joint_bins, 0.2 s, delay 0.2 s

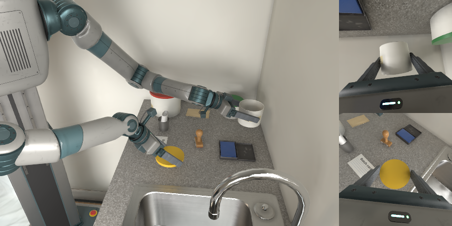R joints 64 -16 -105 76 -129 40 25, 439 399 75, 8 64 -77, 99 -13 0, 110. L joints -11 40 19 95 -15 -56 65, 492 807 123, 47 78 -41, -86 51 0, 99. Torso joints 934. Camera 1052 -80 748, -67 52 -53, 62 78 -1

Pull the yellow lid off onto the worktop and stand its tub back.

123 127 126 121 127 123 124 199 135 122 125 112 118 141 132 178 128
